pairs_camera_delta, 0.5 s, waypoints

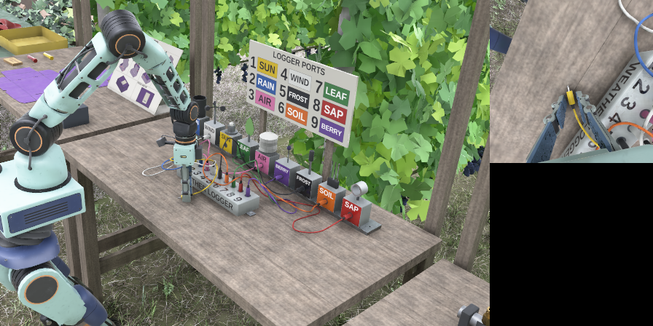R -184 95 1771, -2 89 45, 6 -45 89, 25. Base. Camera 922, 5 -89 -45

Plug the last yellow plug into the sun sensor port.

position x=+0 y=+0 z=+0 rotation rx=+0.0 ry=+0.2 rz=+0.8 grip=-25 | base forward=+0 left=+0 turn_left=+0.0
